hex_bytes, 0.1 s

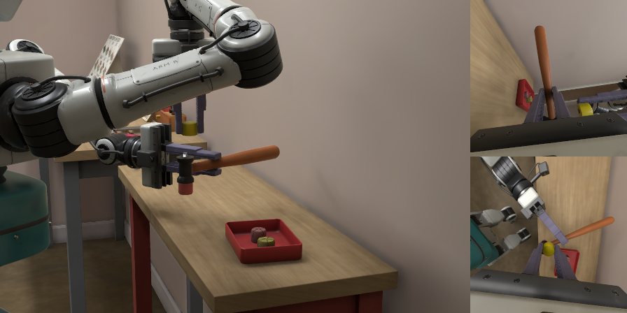R -88 239 1309, 1 100 1, 99 -1 17, 29. L -43 316 1330, 85 0 -53, 0 -100 0, 21. Base. Camera 442, 0 22 98, 100 0 0

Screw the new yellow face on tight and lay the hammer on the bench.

7B77DA82B7FF8007E0FFF800800800800800800FFF800800800
